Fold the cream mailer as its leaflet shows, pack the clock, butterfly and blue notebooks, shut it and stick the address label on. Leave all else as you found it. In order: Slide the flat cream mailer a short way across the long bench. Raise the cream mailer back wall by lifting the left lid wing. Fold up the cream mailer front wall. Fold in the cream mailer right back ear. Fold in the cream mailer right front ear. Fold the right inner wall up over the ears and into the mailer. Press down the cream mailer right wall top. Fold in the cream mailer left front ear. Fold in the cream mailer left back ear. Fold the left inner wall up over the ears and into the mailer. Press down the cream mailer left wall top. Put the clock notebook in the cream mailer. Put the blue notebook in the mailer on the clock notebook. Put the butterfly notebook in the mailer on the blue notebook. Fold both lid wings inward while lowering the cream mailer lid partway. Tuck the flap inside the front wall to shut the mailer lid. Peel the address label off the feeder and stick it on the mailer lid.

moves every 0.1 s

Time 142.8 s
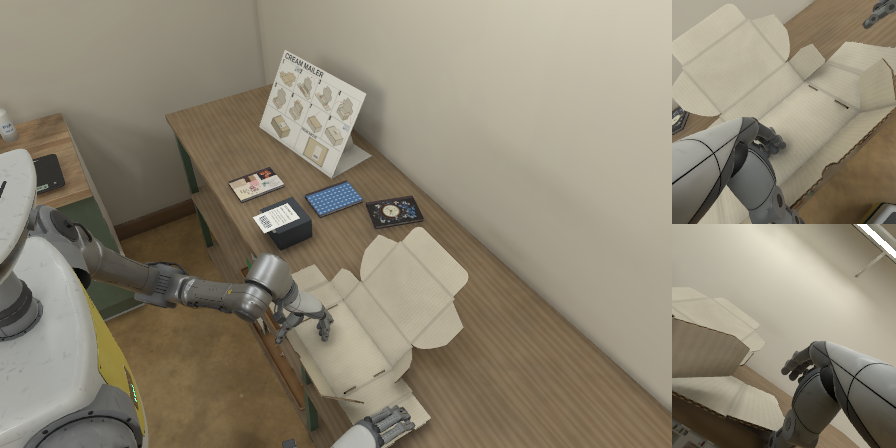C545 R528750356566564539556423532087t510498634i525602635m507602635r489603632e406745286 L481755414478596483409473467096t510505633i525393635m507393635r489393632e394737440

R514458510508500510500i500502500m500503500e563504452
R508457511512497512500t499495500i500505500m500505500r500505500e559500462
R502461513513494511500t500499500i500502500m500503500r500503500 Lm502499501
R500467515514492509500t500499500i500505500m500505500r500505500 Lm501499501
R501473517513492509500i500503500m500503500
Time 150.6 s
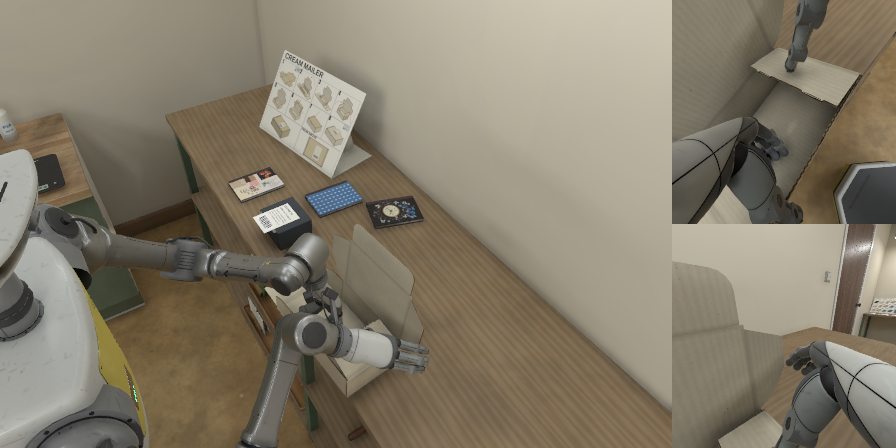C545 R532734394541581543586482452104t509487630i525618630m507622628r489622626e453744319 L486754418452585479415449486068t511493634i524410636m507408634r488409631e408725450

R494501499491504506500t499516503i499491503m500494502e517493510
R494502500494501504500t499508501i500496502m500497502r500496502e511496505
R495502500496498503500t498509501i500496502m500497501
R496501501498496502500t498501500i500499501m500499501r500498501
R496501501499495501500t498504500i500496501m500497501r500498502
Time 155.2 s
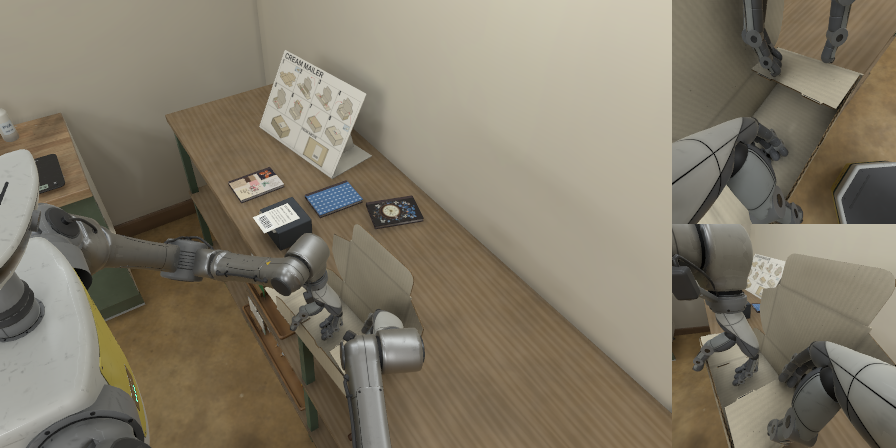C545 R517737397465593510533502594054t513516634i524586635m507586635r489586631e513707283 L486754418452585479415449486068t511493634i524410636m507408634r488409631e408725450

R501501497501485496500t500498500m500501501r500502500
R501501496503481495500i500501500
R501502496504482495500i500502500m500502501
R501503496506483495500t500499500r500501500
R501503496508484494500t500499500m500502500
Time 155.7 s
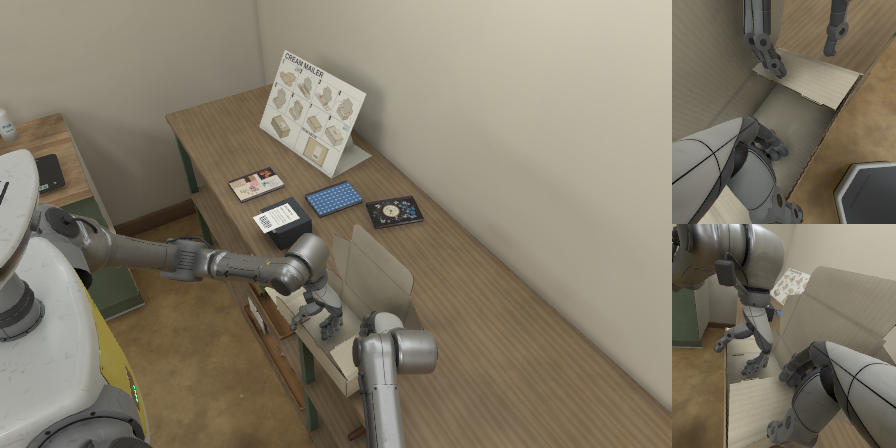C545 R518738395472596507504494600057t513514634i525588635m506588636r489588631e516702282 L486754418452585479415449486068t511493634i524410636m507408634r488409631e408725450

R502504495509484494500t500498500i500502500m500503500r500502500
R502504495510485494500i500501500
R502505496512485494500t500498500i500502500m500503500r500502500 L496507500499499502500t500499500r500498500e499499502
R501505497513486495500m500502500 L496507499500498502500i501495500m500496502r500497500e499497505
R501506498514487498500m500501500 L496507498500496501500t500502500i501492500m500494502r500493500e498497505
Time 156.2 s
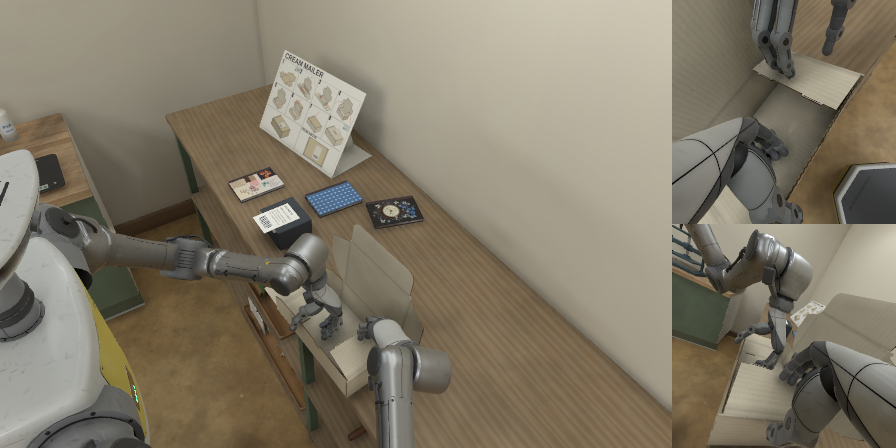C545 R520740393479596520475475594062t512512634i525590635m506591635r489591631e514703277 L486754418453585479415449485068t511494634i524410636m507408634r488409631e408724452

R501507498514488500500i500499500r500499500 L497507497500494500500t500499500i501495500m500497502r500496500e496499504
R501508499515489501500i500499500m500499500r500499500 L497507496500493499500t500502501i501490500m499492502r500491500e496502500
R501508500514489501500t500502500i500498500r500498500 L497506496500493500500t499503500i501487499m500490501r500490500
R501509501508489498500t500501500i500499500r500498500 L497506497500495501500i501485499m500488502r501488500
R500510502500490494500t500506500i500497500m501498500r500497500 Lt500502500i502485499m500488502r501488500
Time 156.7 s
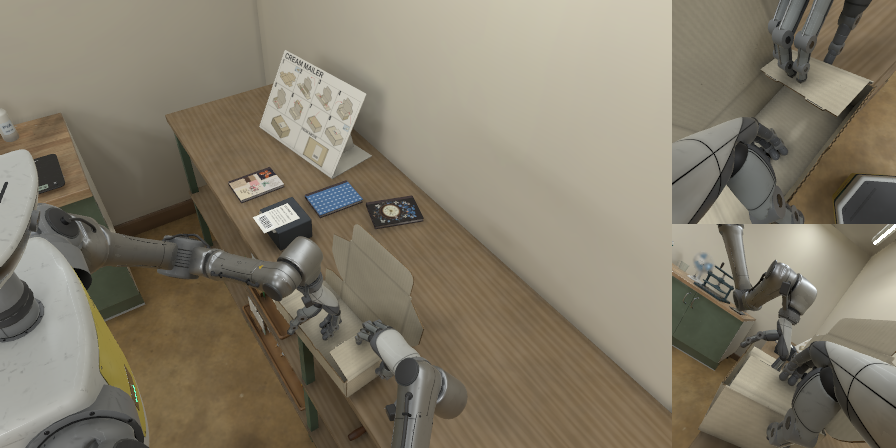C545 R520743394474589537456455578061t512513634i525589635m506591635r489589631e511709278 L486754417458588476416453474076t511498634i524407636m506406634r488404631e406725452

R500510504493492490500t501513499i500493500m501496500 Li502485498m500487501r501488500
R498510504488494489500t501514499i500493500m500495500r500498500 Lt500499500i502484498m500487501
R498508504487497490500t501517497i500488499m500492499 Li502484498m500486501r501488499
R499508503488499491500t500508499i500493499m500496499r500495500 Li501484498m500485501
R499510503489500492500t499500500i500498499m500499500 Li501484497r501488499
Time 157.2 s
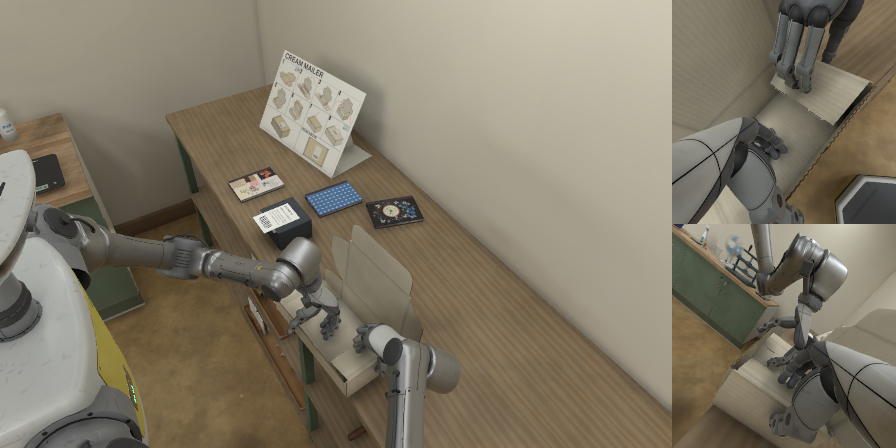C545 R521748394487597519444477579042t514524633i525582635m506584635r489585631e516703285 L485753416459588476416453473078t511497634i525404636m506404635r489401631e406725452

R498510502491500494500t499499501 Li502484497m501484500r500488499
R499506502495500496500t499502500i500498500m500498500r500498500 Li502484497m501484500
R500503501t499502500i500498501r500496500 L500509500498501502500i502484497m501483500
Rt499501500i500499501m500498500 Li501484497m501483500
Rt499499500 Lm501482499
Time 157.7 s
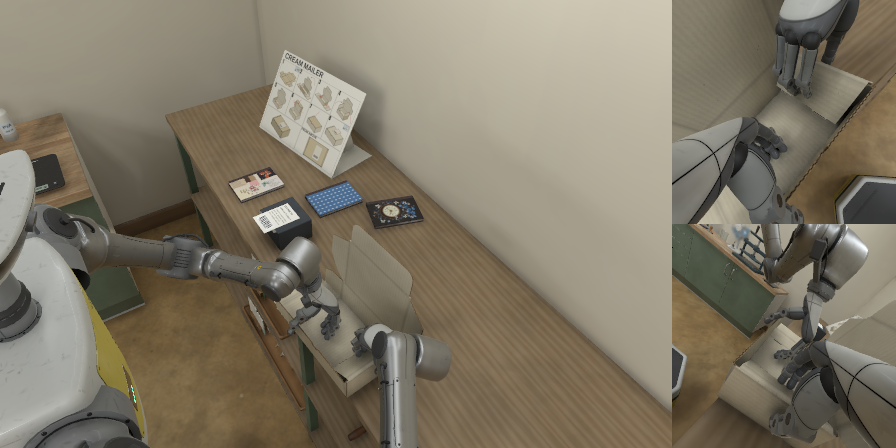C545 R520750394493599511442487581043t514523634i525581635m506583635r489579631e517702287 L485753416459588476416453474079t511497634i525401635m506403635r489400631e406725452

Rt499499500m500501500 Li501484497m501482499r500488499
R501502501499500500500 Lm501481499
R501504500498500499500m500500501 Lr499488498
R501506500496499497500t500501500r500501500
R502508499495499496500m500496500 Lm501482499
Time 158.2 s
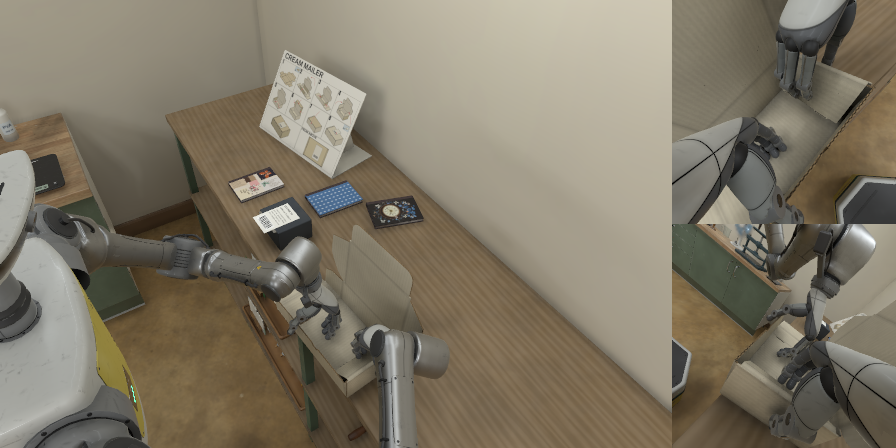C545 R521752394496600507441492580044t514522634i525582635m506583636r489579631e517702288 L485753416459588476416453474081t511497634i525400635m506401635r489398631e406725452

R502508499495499496500t500503500i500497500m500499500r500498500
R502508499495499497500t500506499i500495499m500499499 Li501486497r499491499
R502506499495499497500t500507499i500495499m500499499 Lm501481499
R502506499t500505499i500496499m500498499r500498500
R502505498498500499500t500503500i500497500 Li501487498
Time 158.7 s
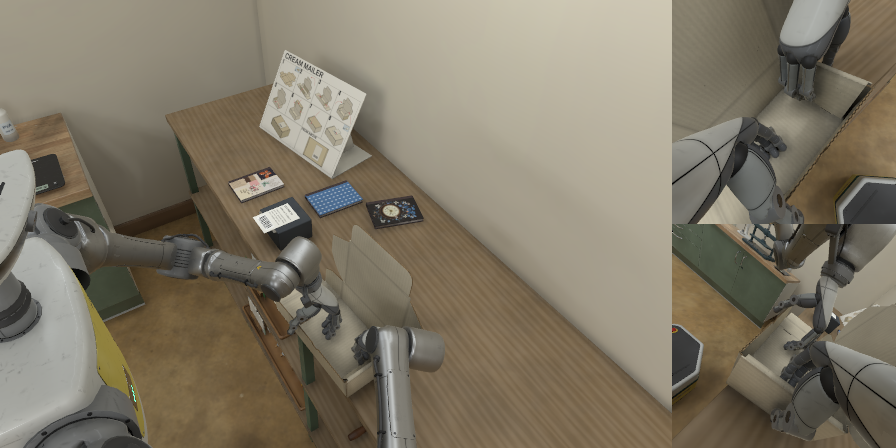C545 R521755393500600500440500580034t515529633i525577635m506580634r489576631e518701291 L486753416459588476415454474081t511497634i525399635m506401635r489398631e406725452

R503504498500500500500t500502500i500497500 Lm501481500r499492499
R503502497502501502500t499502500m500499500r500499500
R503502497504501503500t500502500i500497500m500498501r500498500 Li502488498r500493500
R503501497504501503500t500502500i500496500 Lr500494500
R503501497504501503500t500503499i499495499m500498500r500499500 Lm501481499
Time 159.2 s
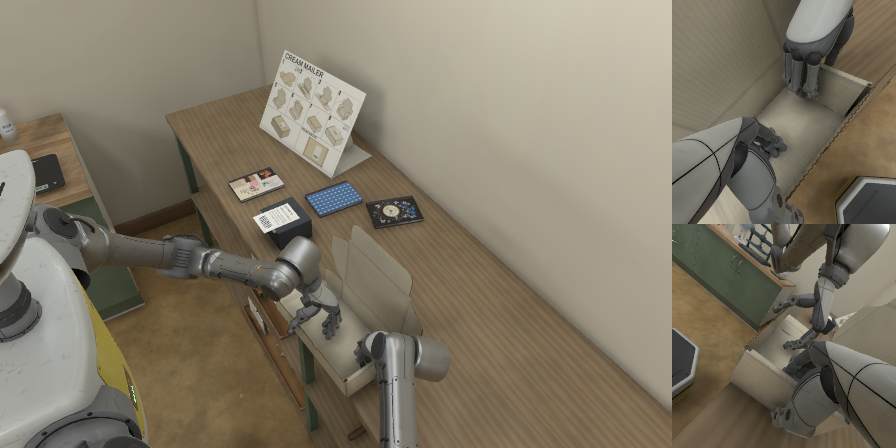C545 R522756392496600505441494581029t516532633i525576635m506578635r489575631e517702289 L486753417459588476415454474081t511497634i525399636m507401635r489397631e406725452

R503501497504502503500t500504499i499494499m500497499r500499500 Lm501480499r500495500
R503501498504502503500t500505499i499493499m500497499r500498500
R503501498504501503500t500505499
R503501497505501503500t500505499i500493499m500497500 Li501489497r499496500
R503501497504501503500t500506499i500492499m500497500r500497499 L498508499t500498500i500494498m500492500r499499500
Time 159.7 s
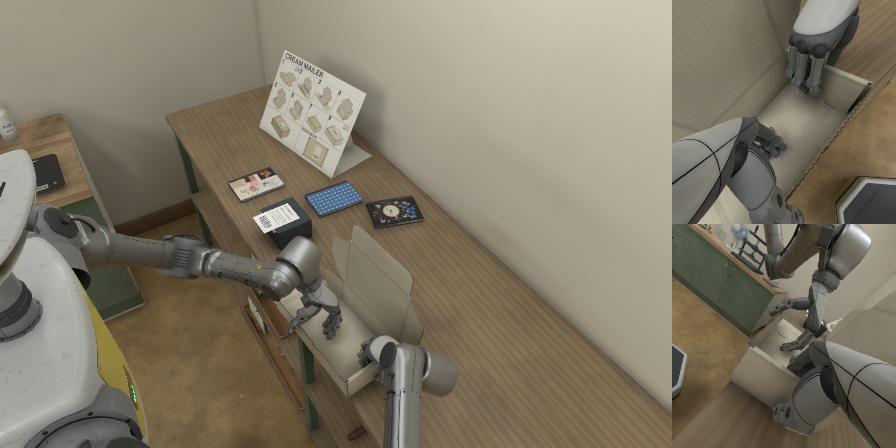C545 R523756391491599513444485581020t517538632i525574635m506575635r489575632e515704285 L486753417459588476415454474082t511497634i526398635m507401635r489397631e406724452

R502501498t500506499i499491498m500496500 L498495499t501495500i500502499m500502500r500504500e504489511
R502501499501501500500t500506498i499489497m500495499 L498478499t501492500i499508500m500508500r500509500e510474525
Rt500509497i499489497m500495499 L499459499499500501500t501495500i499513501m499512500r500512500e516460535
Rt500511497 L500451496501500498500t501495500i500508501m499505500r500505500e519453536
Rt500512496 L504462486505499491500t501496500i500507500m500503500r500504500e517464523
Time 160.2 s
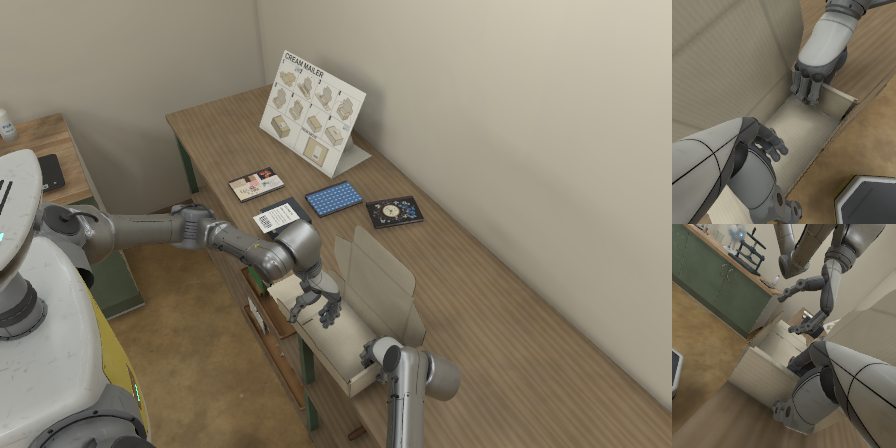C545 R524756391491599514445483581017t517538632i525571635m506573635r489573631e515705283 L486738415460589477415455473065t512489634i525408635m506409635r489408631e412711465

Rt501513496i499489498m500496499 L509479474509498484500t500496500i500503500r500503500e514486503
R498501499499500499500t501515495i499489497m500495499 L512492464512497478500t501486499i499508500m500506499
R497503499497500498500t501516495i498488497 L513499460514497475500t500500501i500501500m500501500
R497505500495500497500t501517494i498486496m500494498r500498500 L513502459515497474500t499503500m500501500
R497507501493500495500t501518493 L514504461514497476500m500499500
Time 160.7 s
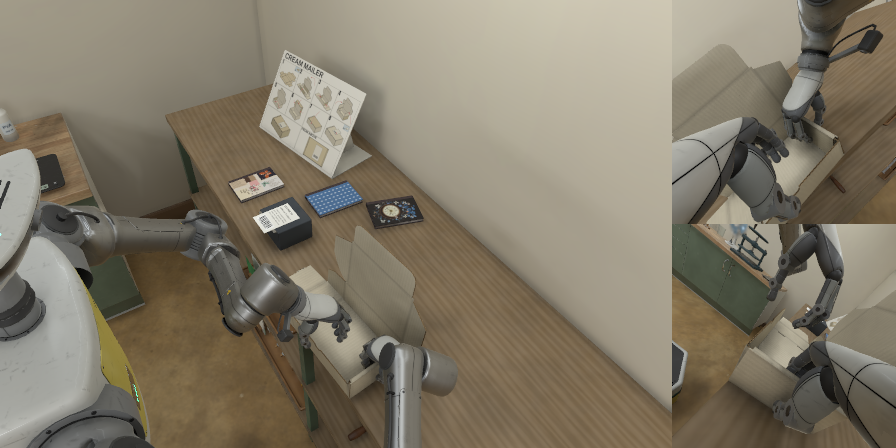C545 R524756391494599510444489582017t517539632i525571635m507572634r489573631e515704284 L495735398501600499407500463058t513486634i525412635m507412635r489411631e420712458

R497510501491500494500t501520492i499485496m500493498r500498500 L515505465509498483500
R497512501491500495500t502521492r500497499 L516507470504499491500e518506477
R498512500494500497500t502521491i498484495m499493498r500496499 L516508474501500496500e519502480
Rt502523491i498483495 L516508478
Rt502524490 L510504486
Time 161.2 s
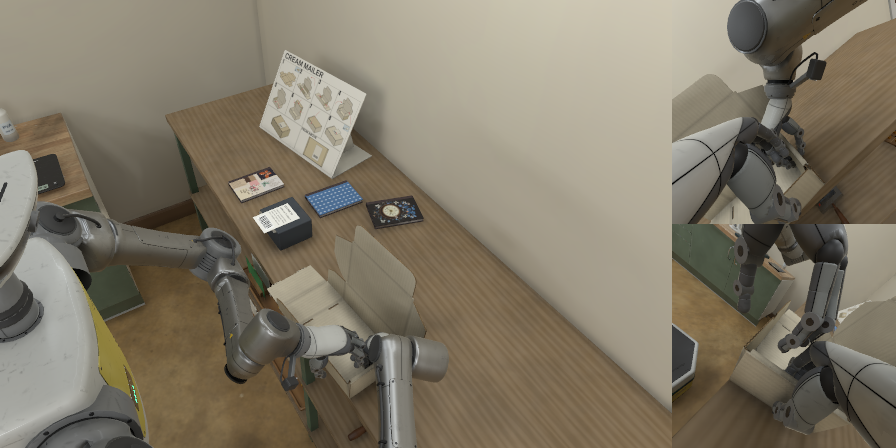C545 R524757391500600502444499583016t517538632i525570635m506571633r489571631e517702288 L503739384513599505408514462059t512487634i525412635m506412635r489411631e429715446

Rt502525490i498483495m500493499 L503501495500500500500
Rt502526489
R498511499498500499500t502526489i498482494m500493498r500497499
Rt503527488m500493498 L500500501
Rt503527488
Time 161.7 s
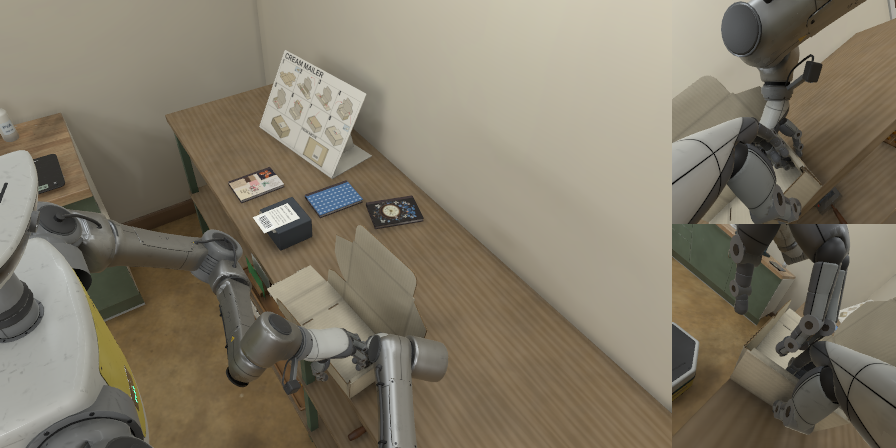C545 R524757391501600501444499583012t517540632i525567634m507568633r489569630e517702288 L504739383513599505409514462059t512487634i525412635m506412635r489411631e430715444

Rt502526489
Rt502525489
Rt502525489
R497507500502499503500t502525489r500499500
R498504499508499507500t502524489
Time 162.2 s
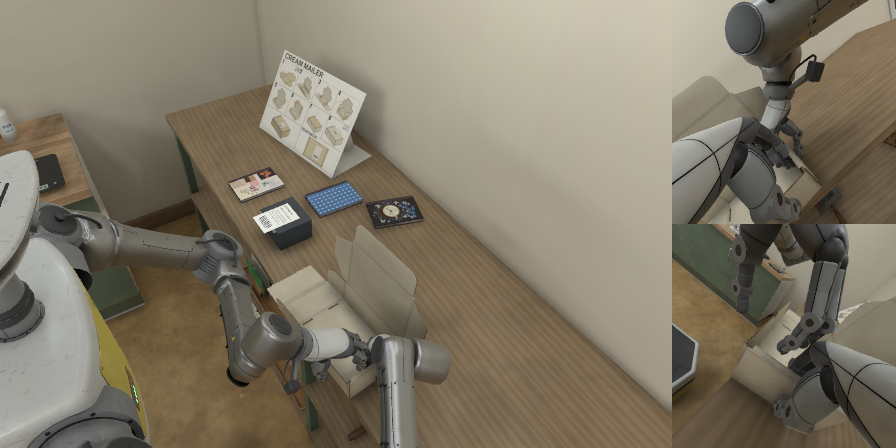C545 R524757390498600504443496582006t518543631i525565633m507566633r489568630e517702287 L504739383513599505408514462059t512487634i525412635m506412635r489411631e430715444

R498502498512500509500t502524489r500499500
R499498498513500509500t502522491i498485495m500495499
R498496499510500507500t501520491i498483494m500494498r500498500
Rt501520491i498482493m499492497
R498498500502500501500t501520491i497480492m499491497
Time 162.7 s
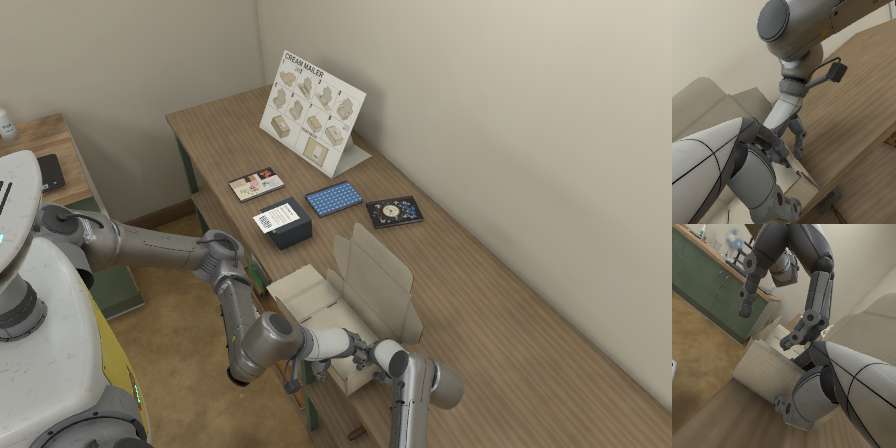C545 R524757390487597519445477580003t518546630i525565635m506566634r489568631e514706283 L504739383513599505409514462059t512487634i525412635m506412635r489411631e430715444

Rt501520491r500496499
R499501501497500498500t501521491
R498504502491500494500t501521490
R496505503487500491500t501522490
R496507503486500490500t501522490
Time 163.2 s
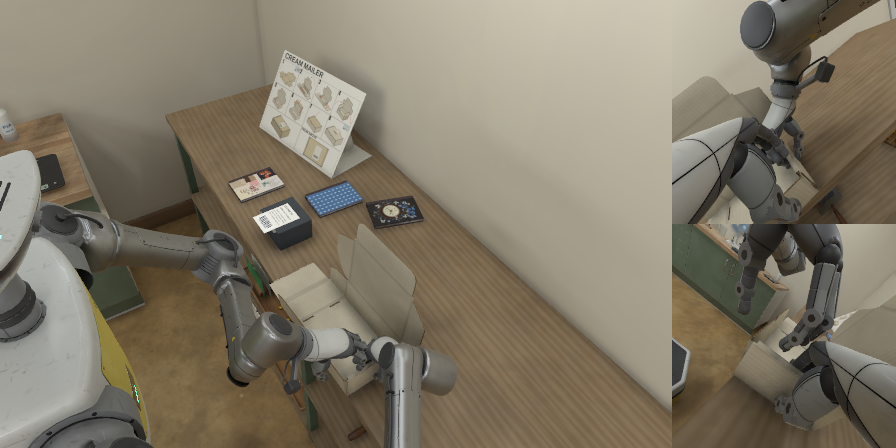C545 R524757391495600507444492582003t518545631i524564634m506565634r489566630e516704285 L504739383513599505408514462059t512487634i525412635m506412635r489411631e430715444

R497508502489500492500t501522490
Rt501523489
Rt502524488i499483493m500494498
Rt502524488i499484494
Rt502524488
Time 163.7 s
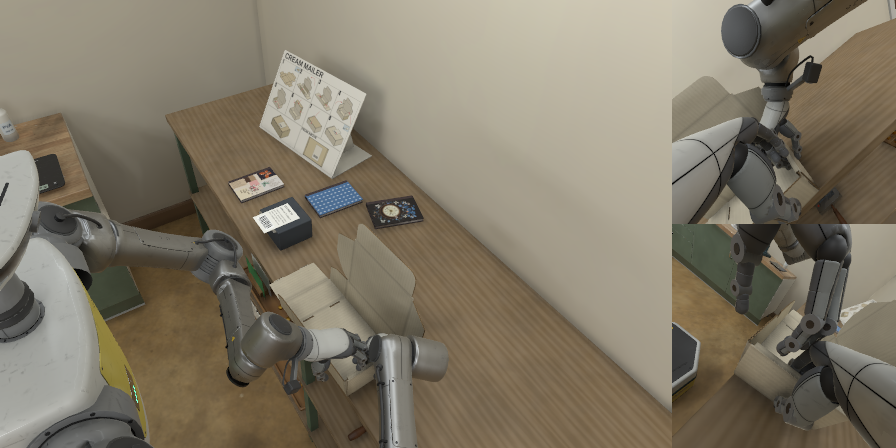C545 R524757391500600501443500582003t518545631i525564634m506565633r489565630e517702288 L504739383513599505408514462059t512487634i525412635m506412635r489411631e430715444

R498506499t502524489 L497499500
R498502499t502524489 L494499499500501500500
R494501497499501500500t502524489 L490500498500502500500
R487501493499502500500t502524488e498500491 L486500496500503500500
R481501489500503500500t502524488 L483499495500504500500
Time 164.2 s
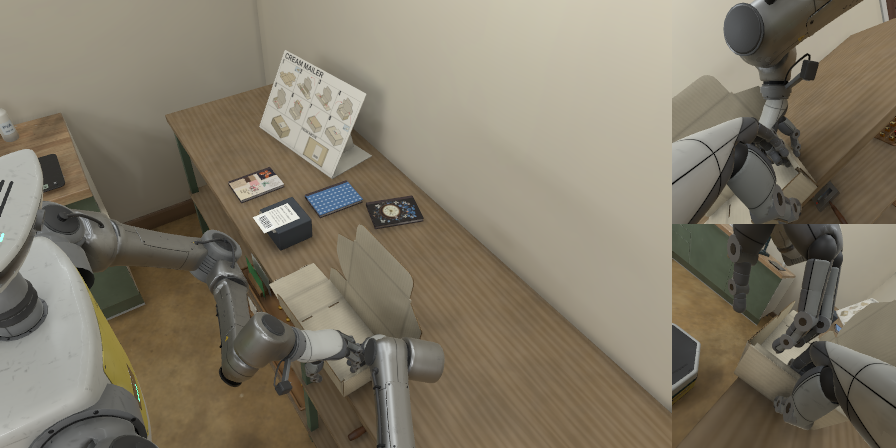C545 R521757389500600500445500584004t518545631i525564635m506565634r489565630e517701286 L500739382513599505407514465059t512487634i525412635m506412635r489411631e428716445

R479501487500503500500t502524488 L483498495500504500500
R483504491500502500500t502524488 L487499497
R492508496499501500500t502524488i497483493 L493500499500501500500
R497509499t502524488
R498509499499500500500t502524488
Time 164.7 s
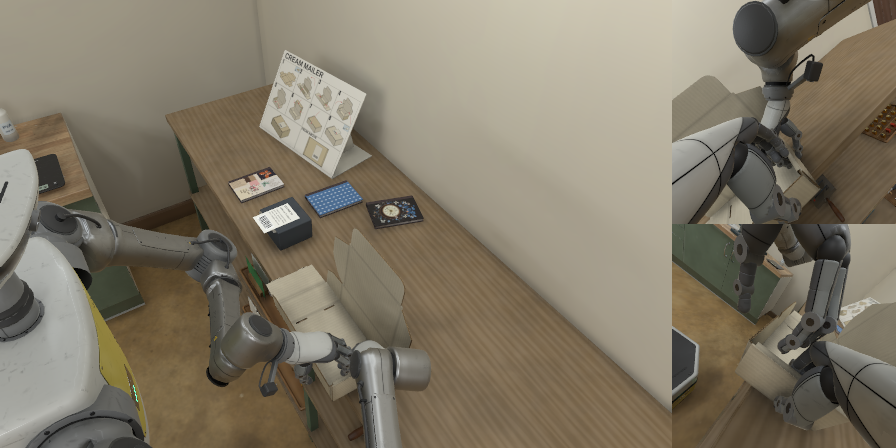C545 R516757386500600500448500585003t518545631i523564634m506565633r489565630e515703281 L495739381513599505406514468059t512487634i525412635m506412635r489411631e426717446

Rt502524488
Rt502524488
Rt502524489
Rt502524489 L500504501500501500500
Rt502524488 L499511503500502500500
Rt502524488 L498515504
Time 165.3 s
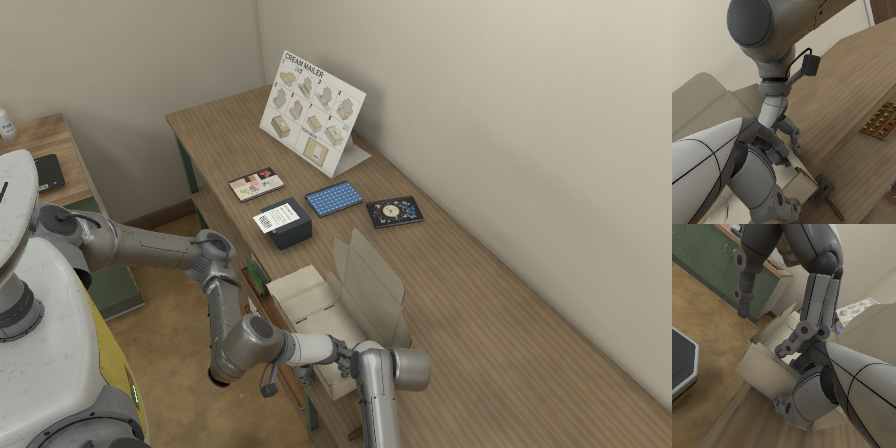C545 R516757386501600501448500585003t518545631i523564634m506565633r489565630e515703281 L495742381513599505406514470059t512487634i525412635m506412635r489411631e425718447

Rt502523489i499484494m500495498 L498514503e494501506
R498508499t501511495i500492497m500497499 L498514502e495501505
Rt500499500i499500500m500499500r500501500 L499516503
R499506499i499500500m500501500 L499517503i500501501
R500502499i500501500 L499516503500500504500i500501502
